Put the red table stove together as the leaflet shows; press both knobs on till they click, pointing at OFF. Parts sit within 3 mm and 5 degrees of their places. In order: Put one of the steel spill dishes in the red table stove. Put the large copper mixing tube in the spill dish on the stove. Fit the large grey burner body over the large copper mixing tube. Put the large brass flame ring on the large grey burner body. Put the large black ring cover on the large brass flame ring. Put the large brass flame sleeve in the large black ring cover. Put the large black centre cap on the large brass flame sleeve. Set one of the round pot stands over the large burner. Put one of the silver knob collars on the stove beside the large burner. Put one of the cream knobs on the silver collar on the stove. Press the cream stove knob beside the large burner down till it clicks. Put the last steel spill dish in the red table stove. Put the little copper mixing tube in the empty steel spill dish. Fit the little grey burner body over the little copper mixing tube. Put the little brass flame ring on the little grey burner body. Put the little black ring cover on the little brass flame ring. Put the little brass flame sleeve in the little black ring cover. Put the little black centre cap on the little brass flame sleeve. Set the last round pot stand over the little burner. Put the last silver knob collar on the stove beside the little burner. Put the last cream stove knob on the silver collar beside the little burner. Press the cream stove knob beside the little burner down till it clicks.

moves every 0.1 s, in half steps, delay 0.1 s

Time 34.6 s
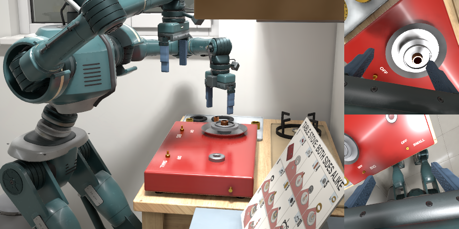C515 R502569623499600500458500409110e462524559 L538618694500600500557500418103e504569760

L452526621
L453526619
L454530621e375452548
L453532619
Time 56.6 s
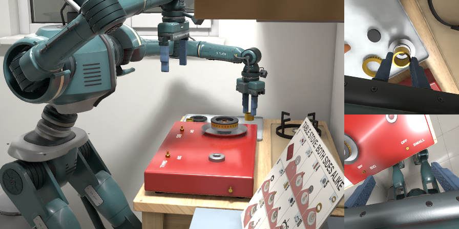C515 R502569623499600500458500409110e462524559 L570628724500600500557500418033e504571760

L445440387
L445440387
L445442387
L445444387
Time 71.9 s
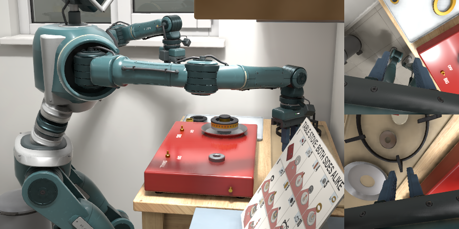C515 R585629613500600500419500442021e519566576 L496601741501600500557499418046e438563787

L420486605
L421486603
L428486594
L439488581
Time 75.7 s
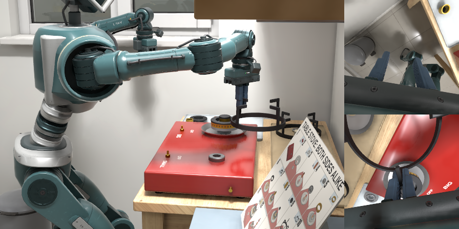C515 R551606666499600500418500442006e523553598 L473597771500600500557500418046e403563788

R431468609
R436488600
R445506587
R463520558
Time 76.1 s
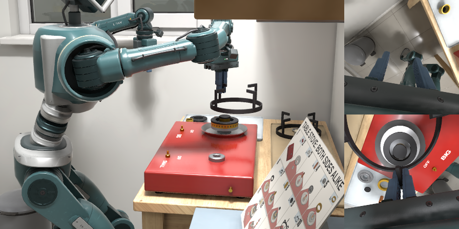C515 R537601688500600500418499443006e521551616 L473597771500600500557500418046e403563788

R479522532
R493514512
hold
hold
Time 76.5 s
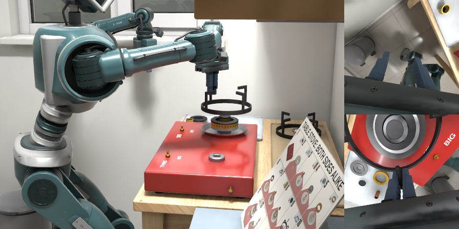C515 R533605694500600500418500443006e521553619 L473597771500600500557500418046e403563788

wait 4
R500498497
hold
hold
hold
R499510502
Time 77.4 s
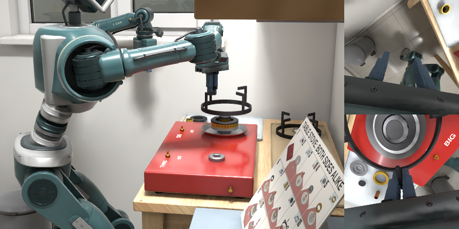C515 R533605694500600500418500443006e521553619 L473597771500600500557500418046e403563788

R496526502
R493550502e502518501
R493566505e502526501
R495564503e502530504
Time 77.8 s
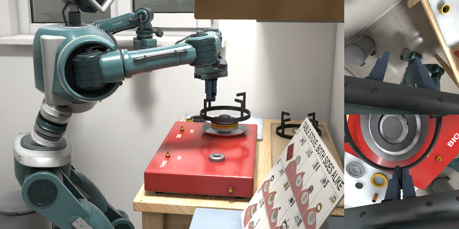C515 R532615694500600500418500443006e521557619 L473597771500600500557500418046e403563788

R496550502e501522506
R500534500
R500524500
R500518500
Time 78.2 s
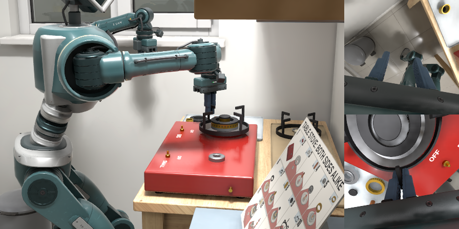C515 R532624695499600500418500443006e521561620 L473597771500600500557500418046e403563788

R501514498
R501508498
hold
hold
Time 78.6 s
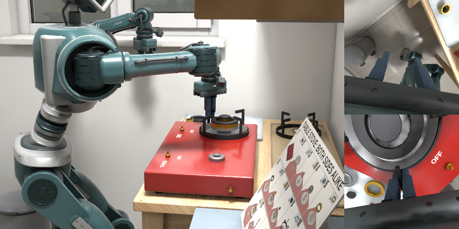C515 R532626695500600500418500443006e521562620 L473597771500600500557500418046e403563788

R500502500500500500516
hold
hold
hold
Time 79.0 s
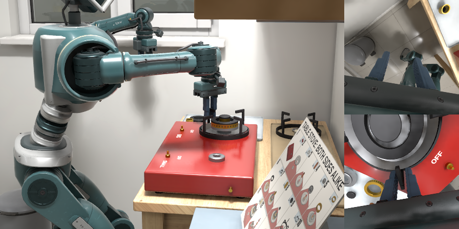C515 R532626695500600500418500443022e521562620 L473597771500600500557500418046e403563788

R498498499
R500486500
R500470500
R500444500
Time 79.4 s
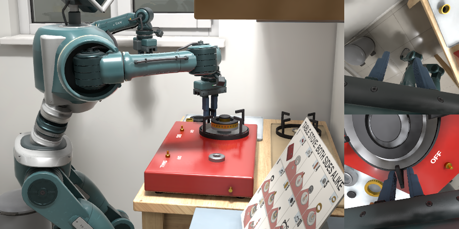C515 R532623695500600500418500443022e521561620 L473597771500600500557500418046e403563788

R502424494498500499533
R523426465497500497500
R547446433494500495500
R566476410491500495500
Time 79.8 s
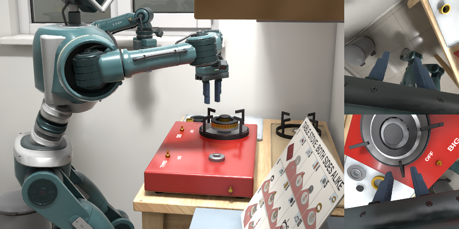C515 R537609688502600498418500443043e522553614 L473597771501600500557500418046e403563788

R574500400489500494500
R574516397489500494500
R574520397488500493500
R575522396488500493500
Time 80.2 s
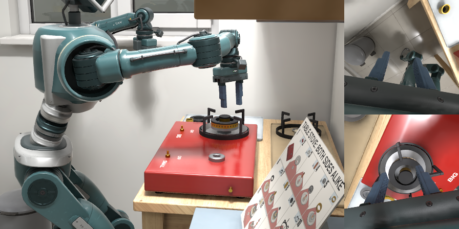C515 R552611666506599490418500443055e523553600 L473597771501600500557500418046e403563788

R574522397491500492500
R575522396491500492500
R575522396489500491500
R576522397488500493500
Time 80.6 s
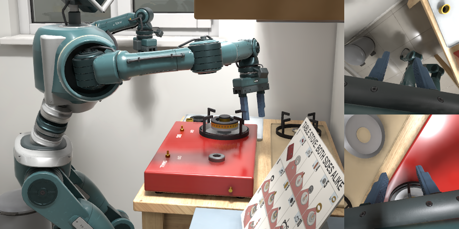C515 R568615644512598483418500443055e522556589 L473597771501600500557500418046e403563788

R575522399488500493500e494506469
R572528399491500492500e496506473
R571532400491500492500
R573544402491500492500
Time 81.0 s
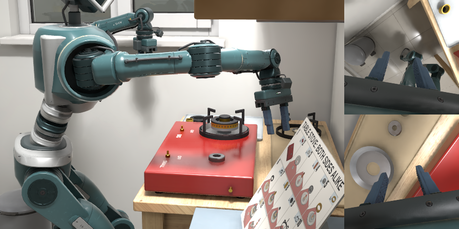C515 R584621623517596476418500443055e521558584 L473597771501600500557500418046e403563788

R568554408491500492500
R555560423492500494500
R544558440492500494500
R529546464
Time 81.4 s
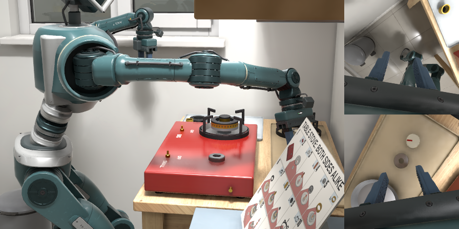C515 R596633606521593471418500443055e522565584 L473597771501600500557500418046e403563788

R516532480497500497500
R506516492
hold
hold
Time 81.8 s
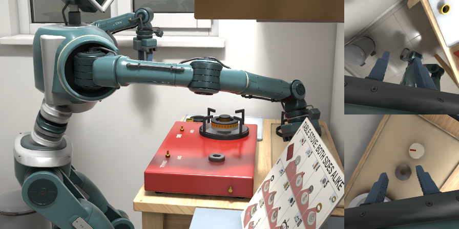C515 R598637604522593469418500443055e522568585 L473597771500600500557500418046e403563788

hold
R500500500
R500508500
R502522501
R502540501
R501556498
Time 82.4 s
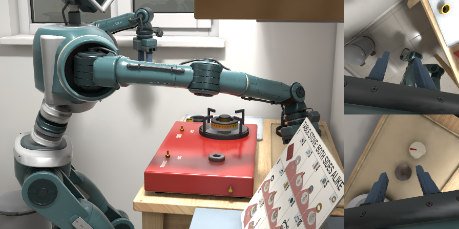C515 R598642604521593469418500443055e522570587 L473597771500600500557500418046e403563788

R501556498
R500542500
R500522500500500500485
R500510500
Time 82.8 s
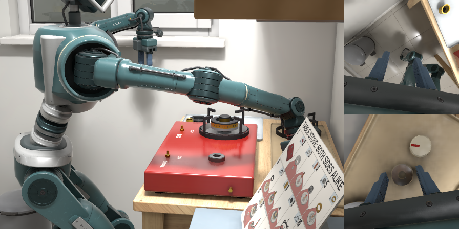C515 R598651604521593469418500443050e522575589 L473597771500600500557500418046e403563788

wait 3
R500502500500500500495
hold
hold
R500488500
R497470503
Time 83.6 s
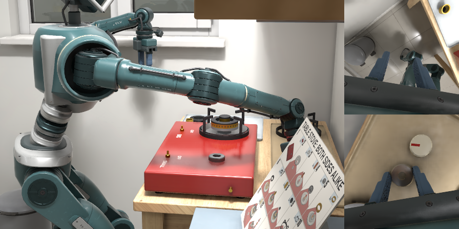C515 R598651604521593469418500443043e522575589 L473597771501600500557500418046e403563788

R491438508
R480414518500498500500
R461404535500496500500
R440412554500496500500
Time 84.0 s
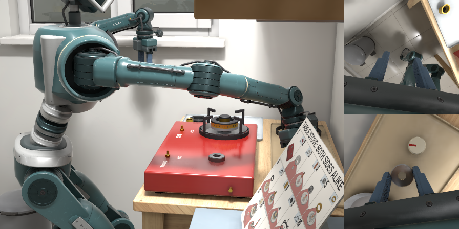C515 R594635608522593470419500441043e521565583 L473597771500600500557500418046e403563788

R422428570500494500500
R410446581500492503500
R405458585500492503500
R403462586502492501500
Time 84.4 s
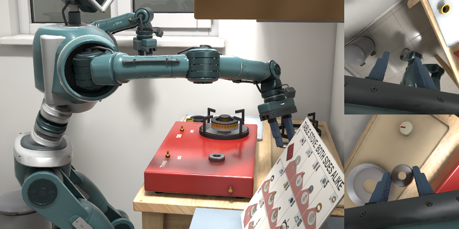C515 R579623621524593471422500438043e520557579 L473597771500600500557500418046e403563788

R403462586500492500500e502468523
R405462588499492502500
R405462588499492502500
R405462588502492501500
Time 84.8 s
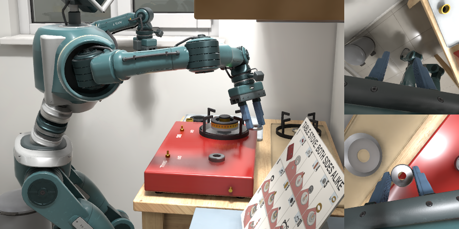C515 R559615639525593472426500433043e521551585 L473597771500600500557500418046e403563788

R406462586502492501500
R406464586500492503500
R405462588499492502500
R405464585500492500500
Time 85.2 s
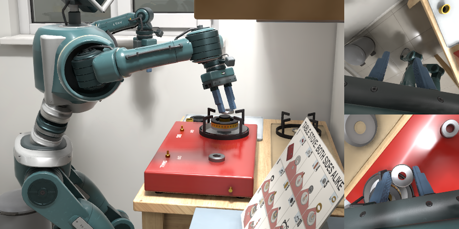C515 R539607657527593474430500429043e521546599 L473597771500600500557500418046e403563788

R405468585500492500500e483454587
R406480583500492500500e477452592
R417518577500494500500e481486590
R431560562502494501500
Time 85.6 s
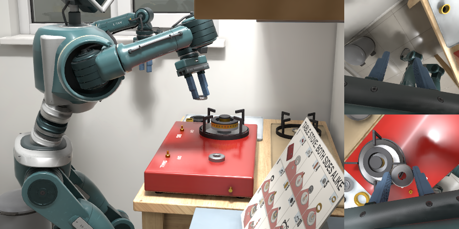C515 R519601675529592475434500425043e518539618 L473597771501600500557500418046e403563788

R462590536
R483594517
R496574505
R500546500
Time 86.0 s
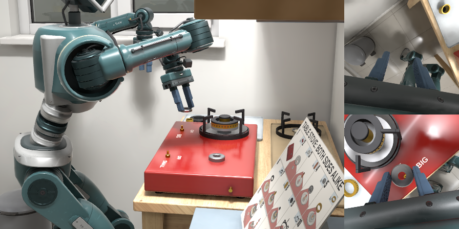C515 R511619682529593476435500424043e518549626 L473597771500600500557500418046e403563788

R501520498
R500508500
hold
hold
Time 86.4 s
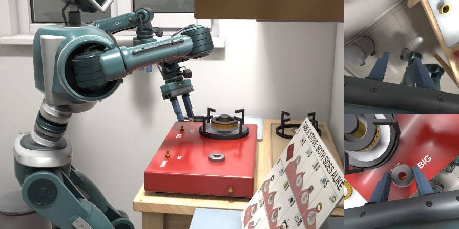C515 R511623682529593476435500424043e518550626 L473597771501600500557500418046e403563788

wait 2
R491504505
R484512510
R484522510
R491530505
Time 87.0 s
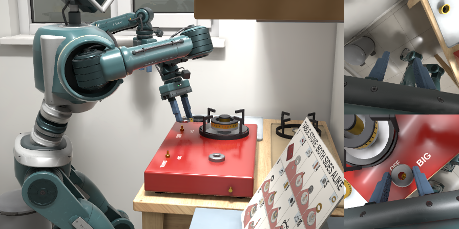C515 R509625683529593476435500424043e518552629 L473597771500600500557500418046e403563788

R496532502
R500528500
R500522500
R500518500
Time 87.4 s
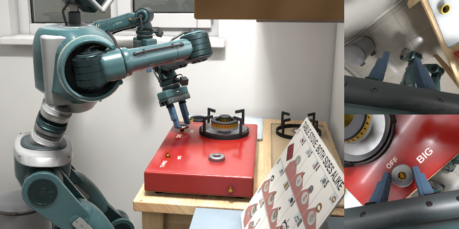C515 R508632683529593476435500424043e518555630 L473597771500600500557500418046e403563788

R500510500
R500504500
hold
hold
R500500500500500500510
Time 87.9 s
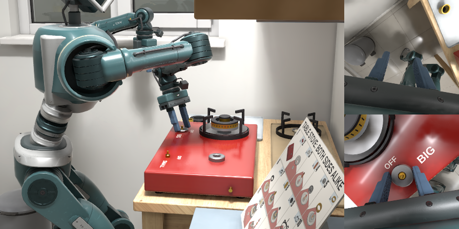C515 R508633683529593476435500424043e518556630 L473597771500600500557500418046e403563788

hold
hold
hold
R500492500
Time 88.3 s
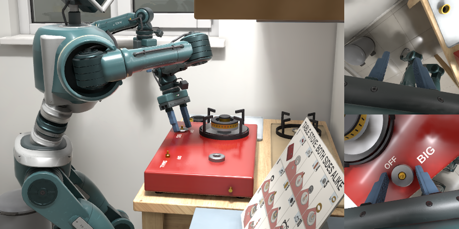C515 R508633683529593476435500424053e518556630 L473597771500600500557500418046e403563788

R500478500
R503454497
R505424494
R518404481500498500493
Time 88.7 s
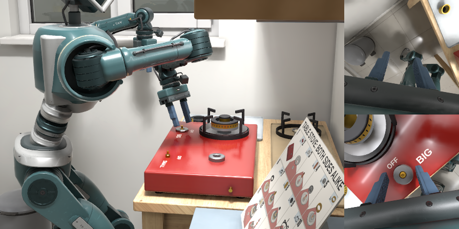C515 R509624683529593476435500424053e518551628 L473597771500600500557500418046e403563788

R534398461502496501500
R556416438502496504500
R574448419502494504500
R585484409502492504500
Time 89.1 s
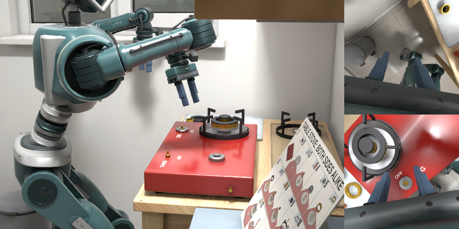C515 R519607671528594479438500421046e520542610 L473597771501600500557500418046e403563788

R588508404502492504500
R587522403502494504500e498516392
R588528404502494504500e491518397
R587528406503492503500
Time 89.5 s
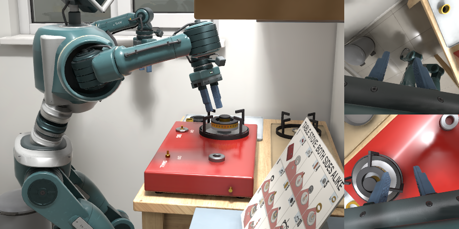C515 R538610651526595482442500418046e520545587 L473597771501600500557500418046e403563788

R587528406502492504500
R584528406502492504500
R584528406502492504500
R587528406503492503500
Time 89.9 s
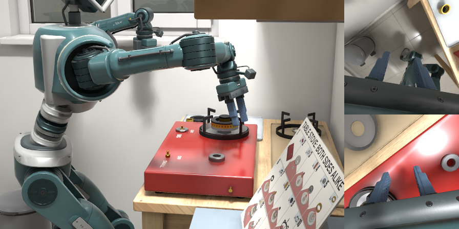C515 R556616631523596485447500415046e516551570 L473597771501600500557500418046e403563788

R587526406503492503500
R587528406502492504500
R586528408502492504500e491518480
R586532408502492504500e498516493
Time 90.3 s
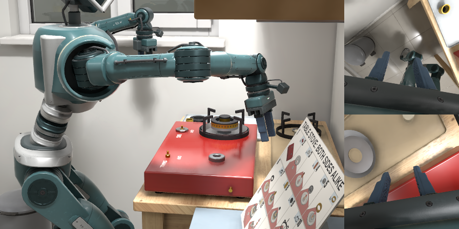C515 R575622612521597489452500412046e513556563 L473597771501600500557500418046e403563788

R583538408500494503500
R577546418500494503500
R567552431502494501500
R550548448502494501500
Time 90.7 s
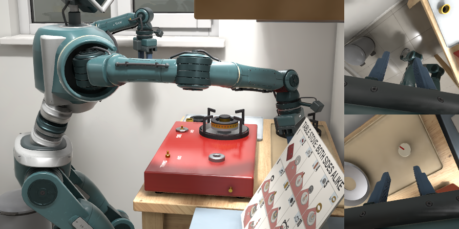C515 R591631593519598490456500410046e515562565 L473597771501600500557500418046e403563788

R530538470
R516524487
hold
hold
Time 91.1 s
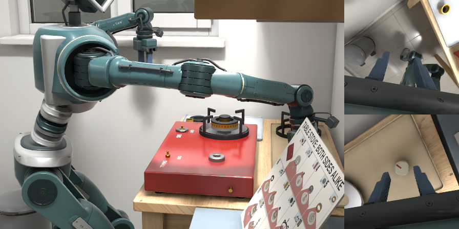C515 R595637589519598491457500410046e516566568 L473597771500600500557500418046e403563788

hold
R500500500
R501508498
R503522500
R503540503
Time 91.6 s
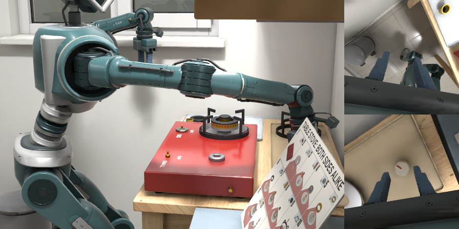C515 R596638589519598491457500410046e516567569 L473597771501600500557500418046e403563788

R502556501
R502556501
R501542498
R500522500500500500484
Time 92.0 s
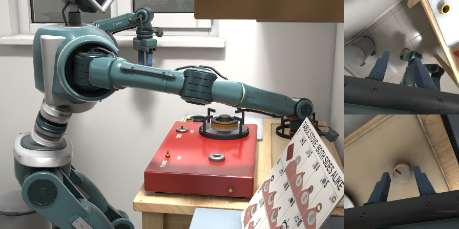C515 R596649589519598491457500410046e517572571 L473597771500600500557500418046e403563788

R500510500
hold
hold
hold
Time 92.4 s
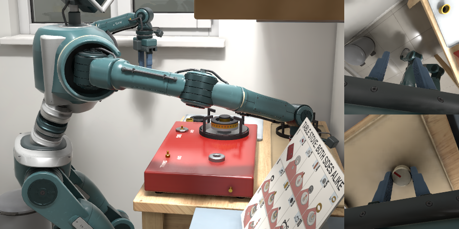C515 R596651589519598491457500410035e517573572 L473597771501600500557500418046e403563788

R500502500500500500492
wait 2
R499486502500500500504
R494470508
R478446524500504500500
R459434544500506500500
R440432564500510500500
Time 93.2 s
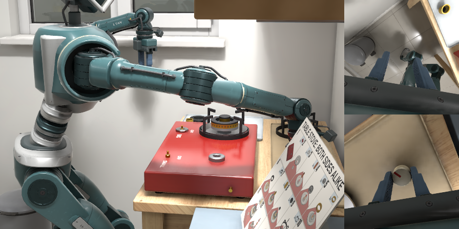C515 R593643593519598491456500410035e516567567 L473597771500600500557500418046e403563788

R423440582502512501500e486456476
R417450589502512501500e492460488
R413452594502512501500e499464502
R413454594499514502500
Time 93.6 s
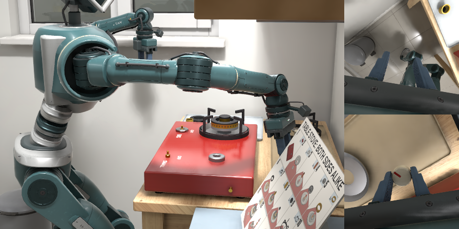C515 R577630609519598490449501414035e514558564 L473597771500600500557500418046e403563788

R413456594499514502500
R414456595500512503500
R414456592502512501500
R412454596502514501500
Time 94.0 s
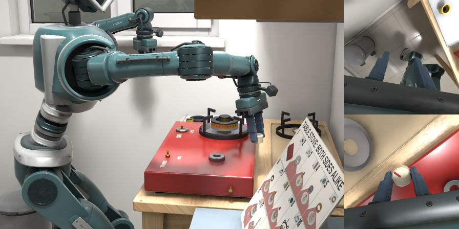C515 R559621629517598488441500419035e516553570 L473597771500600500557500418046e403563788

R413454594500514500500e516466560
R414456592499512502500e515464570
R413454594502512501500e513466575
R413454594502514501500e509466580
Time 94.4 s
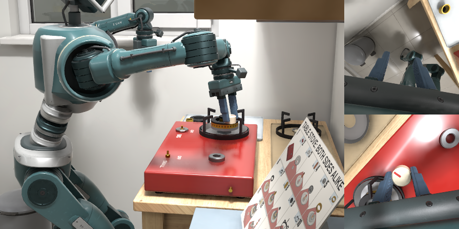C515 R540611648516598486434500425035e519546584 L473597771500600500557500418046e403563788

R414456592502514501500
R414458592500512500500
R413468594500512500500
R422508586500512500500
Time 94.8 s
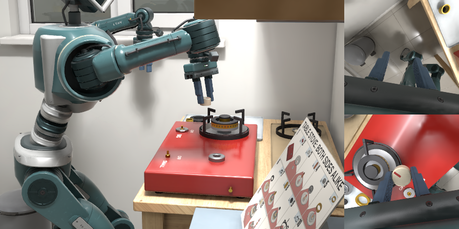C515 R522602668515598485427500432035e520540604 L473597771500600500557500418046e403563788

R432552574502512501500
R460586545
R484594520502502501500
R497576503
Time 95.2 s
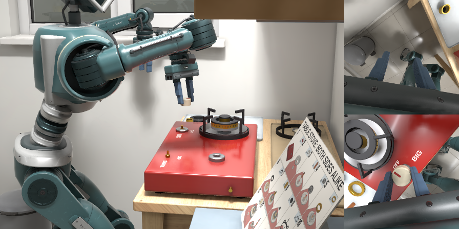C515 R510614680513598484423500437035e520547617 L473597771500600500557500418046e403563788

R500548500
R500522500
hold
hold
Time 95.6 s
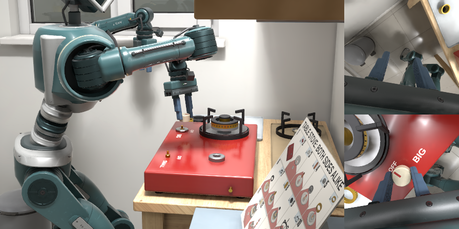C515 R510623681513598484423500437035e521550618 L473597771500600500557500418046e403563788

hold
R495504506
R490508512
R489520514
R491528511
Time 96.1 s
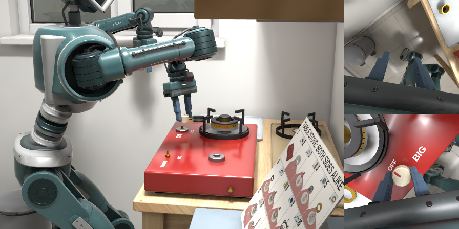C515 R509624682513598484423500436035e520551621 L473597771500600500557500418046e403563788

R495528506
R497520503
R500514500
R500512500
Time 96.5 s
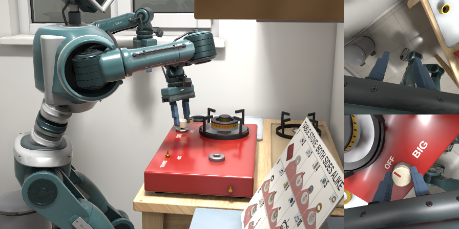C515 R508629683513598484423500436035e520554622 L473597771500600500557500418046e403563788

hold
R500502500
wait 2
R500500500500500500510
R500500500500500500508
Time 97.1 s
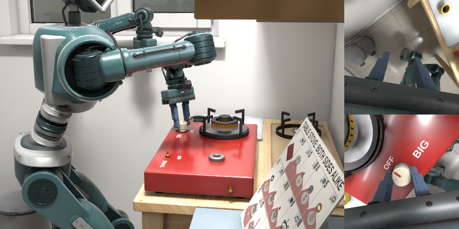C515 R508630683513598484423500436035e520554622 L473597771500600500557500418046e403563788

hold
hold
R501494498
R504484495e499486494
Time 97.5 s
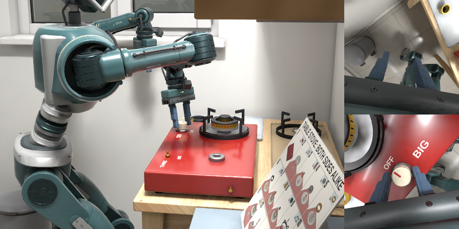C515 R508630683513598484423500436043e520554622 L473597771500600500557500418046e403563788

R505476494e499480492
R505474494
R504480495
hold
